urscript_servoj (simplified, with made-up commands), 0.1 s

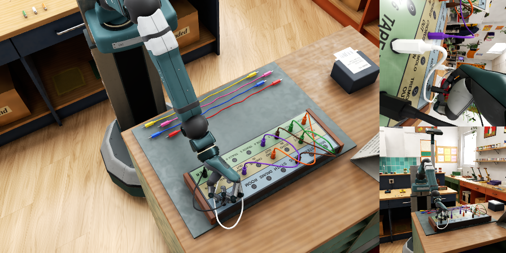R joints -6 59 82 -20 -59, 808 62 89, 59 -45 -67, 65 76 5, 7, tips 17 31 107, 18 62 108, 7 43 72. Torso joints 705. Base. Camera 1245 -136 1147, -56 16 -81, 38 92 -7
servoj([-0.1110, 1.0233, 1.4290, -0.3555, -1.0338])
rq_move(238)
set_thumb([0.017, 0.031, 0.107])
set_index([0.018, 0.062, 0.108])
set_middle([0.007, 0.043, 0.072])
set_torso([0.705])
set_base([0.000, 0.000, 0.0000])

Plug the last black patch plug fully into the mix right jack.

servoj([-0.1133, 1.0041, 1.4136, -0.2866, -1.0747])
rq_move(232)
set_thumb([0.018, 0.030, 0.106])
set_index([0.017, 0.064, 0.108])
set_middle([0.006, 0.043, 0.075])
set_base([0.000, 0.000, 0.0002])
